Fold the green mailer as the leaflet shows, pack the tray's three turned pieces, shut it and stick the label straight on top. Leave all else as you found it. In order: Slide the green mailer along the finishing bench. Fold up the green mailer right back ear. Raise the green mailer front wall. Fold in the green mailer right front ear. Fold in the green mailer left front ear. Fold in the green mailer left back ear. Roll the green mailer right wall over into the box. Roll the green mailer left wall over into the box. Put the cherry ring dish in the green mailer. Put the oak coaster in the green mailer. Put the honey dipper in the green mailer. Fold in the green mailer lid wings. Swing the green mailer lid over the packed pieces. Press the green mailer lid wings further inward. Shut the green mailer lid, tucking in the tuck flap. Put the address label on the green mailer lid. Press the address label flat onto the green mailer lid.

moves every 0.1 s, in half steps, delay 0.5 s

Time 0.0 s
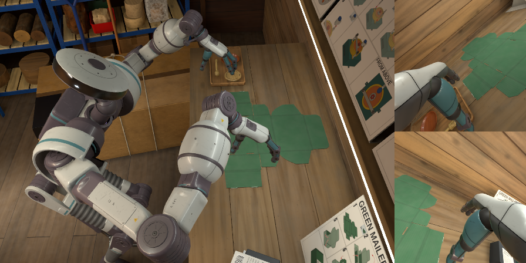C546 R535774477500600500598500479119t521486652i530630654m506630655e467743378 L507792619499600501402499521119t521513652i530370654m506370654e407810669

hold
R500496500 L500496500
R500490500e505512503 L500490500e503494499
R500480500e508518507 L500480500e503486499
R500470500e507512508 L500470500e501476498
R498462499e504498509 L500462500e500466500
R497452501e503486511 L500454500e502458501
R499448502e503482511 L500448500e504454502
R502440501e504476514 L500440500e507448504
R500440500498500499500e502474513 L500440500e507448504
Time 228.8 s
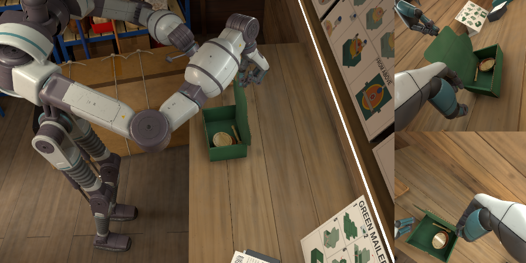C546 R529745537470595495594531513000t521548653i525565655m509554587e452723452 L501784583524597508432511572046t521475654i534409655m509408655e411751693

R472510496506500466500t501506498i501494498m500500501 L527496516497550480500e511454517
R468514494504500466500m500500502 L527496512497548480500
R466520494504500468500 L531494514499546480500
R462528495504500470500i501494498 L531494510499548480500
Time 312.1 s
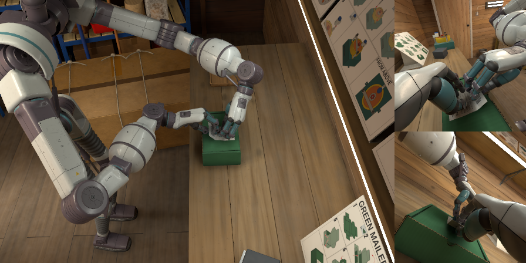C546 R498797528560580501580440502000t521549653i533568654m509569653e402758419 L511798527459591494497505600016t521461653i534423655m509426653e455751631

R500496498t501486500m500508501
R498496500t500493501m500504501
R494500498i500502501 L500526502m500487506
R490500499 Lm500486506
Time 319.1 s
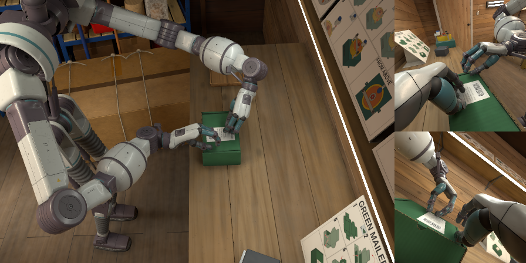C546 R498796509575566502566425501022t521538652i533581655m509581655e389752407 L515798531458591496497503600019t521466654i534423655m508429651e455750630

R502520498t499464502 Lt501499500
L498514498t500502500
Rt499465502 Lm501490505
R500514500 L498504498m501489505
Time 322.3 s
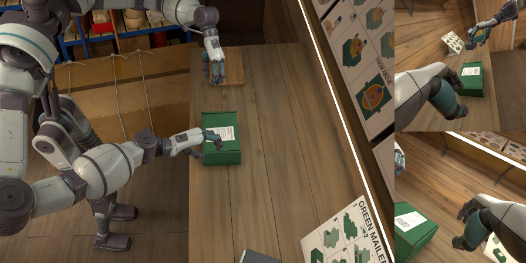C546 R495775483554582518580443520050t521523653i533593655m509593655e372710385 L499776586486597482448508585050t521477653i534407655m509407654e416740697

hold
hold
hold
hold
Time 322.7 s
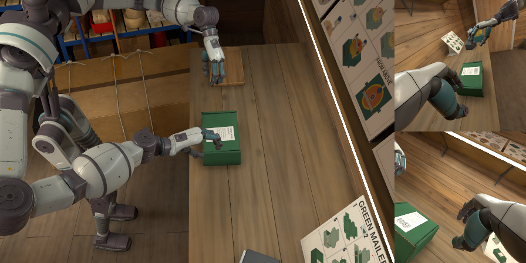C546 R495775483554582518580443520050t521523653i533593655m509593655e372710385 L499777586485597482448508585050t521477653i534407655m509407654e416740697

hold
hold
hold
hold
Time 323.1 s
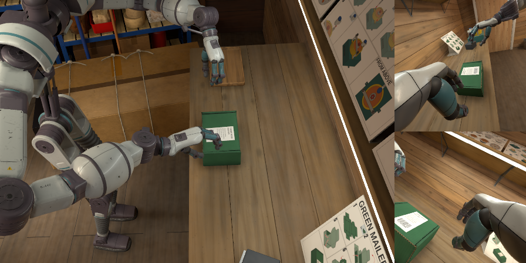C546 R495775484554582518580443520050t521523653i533593655m509593655e372710385 L499777586486597482448508585050t521477653i534407655m509407654e415740697

hold
hold
hold
hold
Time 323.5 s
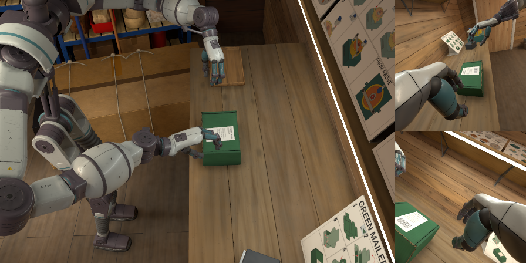C546 R495775484554582518580443520050t521523653i533593655m509593655e372710385 L499777586485597482448508585050t521477653i534407655m509407654e415740697

done
